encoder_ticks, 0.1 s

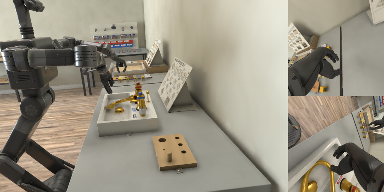R joints 91 15 -103 106 72 -54 -10, 388 68 122, 35 -20 -92, -15 95 -26, 30, tips 15 24 124, 24 69 125, 6 69 125, -10 40 66, -22 39 59. L joints 114 84 -125 95 64 -48 47, 462 542 150, 0 0 -100, -92 -39 0, 29, tips 15 -25 125, 23 -69 125, 7 -69 125, -10 -40 66, -21 -39 60. Torso joints 342. Base. Camera 506 -1207 519, 7 94 -33, 99 -10 -6
3080,2216,878,3250,2871,1438,1932,30,15,24,124,24,69,125,6,69,125,-10,40,66,-22,39,59,3340,3003,623,3134,2779,1498,2579,29,15,-25,125,23,-69,125,7,-69,125,-10,-40,66,-21,-39,60,342,0,0,2048

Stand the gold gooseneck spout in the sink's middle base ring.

3068,2212,863,3252,2833,1445,1937,30,15,25,124,24,69,125,6,70,126,-10,40,66,-21,39,59,3340,3003,624,3135,2779,1497,2579,29,15,-25,125,23,-68,125,7,-69,125,-10,-41,65,-21,-39,60,342,0,0,2048
